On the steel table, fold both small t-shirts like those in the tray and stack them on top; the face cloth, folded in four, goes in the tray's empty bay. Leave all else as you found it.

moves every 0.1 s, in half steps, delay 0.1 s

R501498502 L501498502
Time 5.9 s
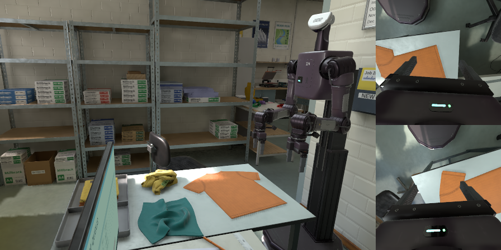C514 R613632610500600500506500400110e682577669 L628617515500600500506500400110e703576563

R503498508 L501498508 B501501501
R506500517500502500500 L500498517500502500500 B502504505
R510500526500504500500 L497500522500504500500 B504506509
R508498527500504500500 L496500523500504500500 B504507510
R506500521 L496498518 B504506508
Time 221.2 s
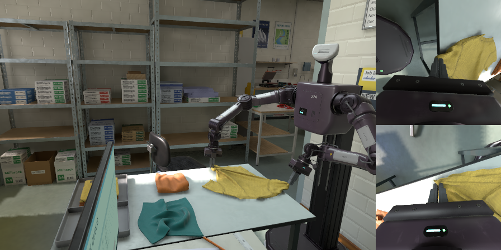C514 R541666618496600500600504502003e598561655 L640657548456590495411456489000e698596477

hold
hold
hold
L505496502
hold
L503498503
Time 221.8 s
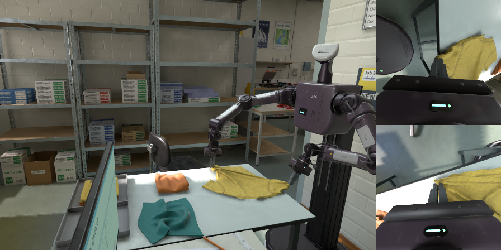C514 R541666619497600500600503501003e598561655 L640657548456590495411456489000e698596476

hold
hold
hold
R503498501500500500525
hold
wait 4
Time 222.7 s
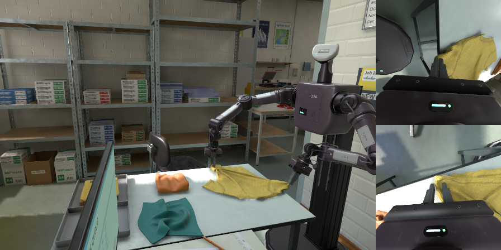C514 R541666619497600500600503501028e598561655 L640657548456590495411456489000e698596477

R502498499
hold
hold
R503496501
R503494501
R502492499
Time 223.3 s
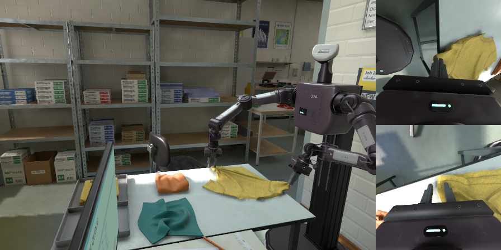C514 R541666619497600500600503501028e598561655 L640657548456590495411456489000e698596477

R502492499
R503490501
R503484501
R502478499
R502474499
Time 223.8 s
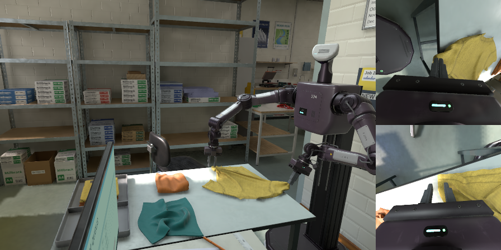C514 R541663619497600500600503501028e598560656 L640657548456590495411456489000e698596477

R503472501
R504474499500496500500
R504480499500492500500
R510484498500486500500
R519486495499478498500e496484501
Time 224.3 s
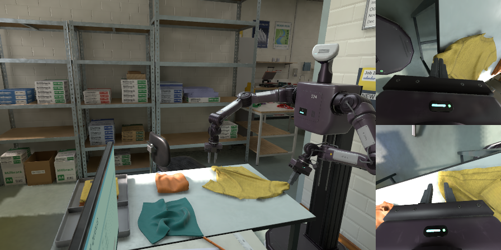C514 R541657618496600500600504506028e598556658 L640657548456590495411456489000e698596477

R530488489501474497500
R538488486502474499500
R548488485500474500500
R556488480499474498500
R564492477501474497500
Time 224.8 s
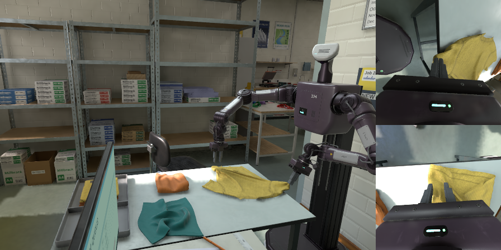C514 R551654615498600500595502530028e599552662 L640657548456590495411456489000e698596477

R570492475501474497500
R575492473499474498500
R580494469499476498500
R571496474502480499500
R553498481502484499500
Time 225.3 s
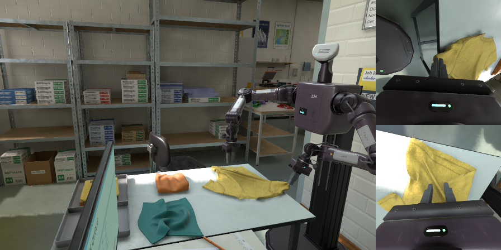C514 R571652607499600500585501552028e600551667 L640657548456590495411456489000e698596477

R532500488499490498500e499498496
Re499496496
hold
hold
R503498501
R503500501500498500500
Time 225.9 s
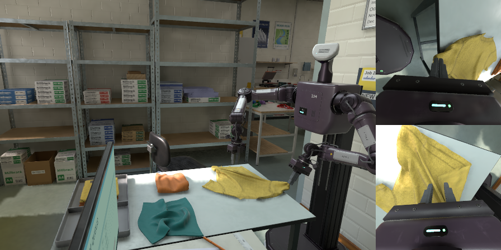C514 R576652604500600500582500557028e600551666 L640657548456590495411456489000e698596477

R505504502500496500500
R510512503500490500500
R512518504500484500500
R512522504500480500500
R510526503500480500500
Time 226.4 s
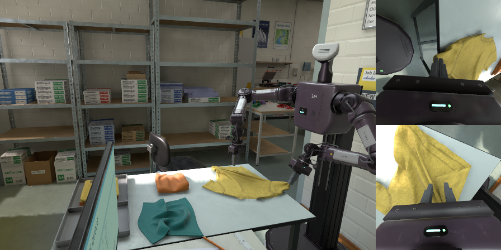C514 R578655605500600500578500563028e600551667 L640657548456590495411456489000e698596477

R507528502501484502500
R503528501
R503526501
R503526501
R502522499
